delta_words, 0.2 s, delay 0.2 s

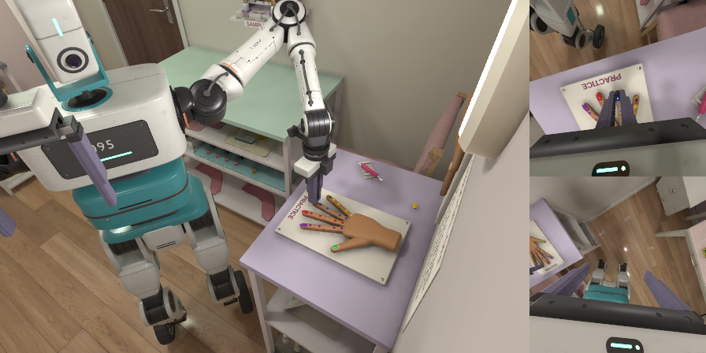R -321 317 290, 0 100 0, -95 0 -33, 128. L 88 692 628, 0 100 0, 67 0 75, 12. Base. Camera 739, -6 69 72, 100 9 0

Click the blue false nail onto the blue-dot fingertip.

R right 0 L down 5 away 1 tipaway 0 close 2 B500500500
